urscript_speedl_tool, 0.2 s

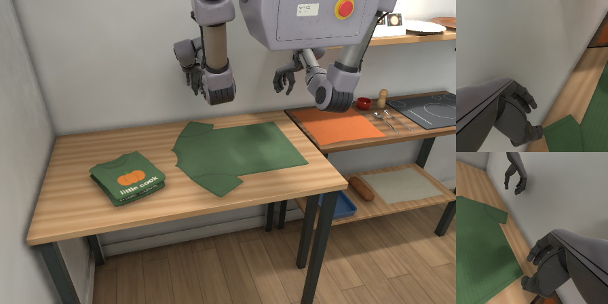R 234 556 1323, 0 100 -1, -74 0 68, 29, tips 15 25 124, 22 68 125, 5 70 125, -13 70 122, -33 72 109. L -126 569 1361, 0 100 0, -19 0 -98, 32, tips 15 -23 124, 23 -70 125, 5 -70 125, -13 -71 122, -33 -72 109. Base. Camera 756, 0 55 84, 100 -1 0

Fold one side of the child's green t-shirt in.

speedl(in_tool([-0.020, 0.037, 0.059, -0.03, 0.08, 0.13]), a=5) # right
rq_move(170) # right
set_thumb([0.000, -0.005, -0.001]) # right
set_index([0.000, 0.000, 0.000]) # right
set_middle([0.000, 0.000, 0.000]) # right
set_ring([0.000, 0.000, 0.000]) # right
set_little([0.001, -0.005, 0.000]) # right
speedl(in_tool([-0.008, -0.010, 0.054, 0.00, 0.00, -0.06]), a=5) # left
rq_move(170) # left
set_thumb([0.000, 0.000, 0.000]) # left
set_index([0.000, 0.000, 0.000]) # left
set_middle([0.000, 0.000, 0.000]) # left
set_ring([0.000, 0.000, 0.000]) # left
set_little([0.000, 0.000, 0.000]) # left
set_base([0.000, 0.000, 0.00])
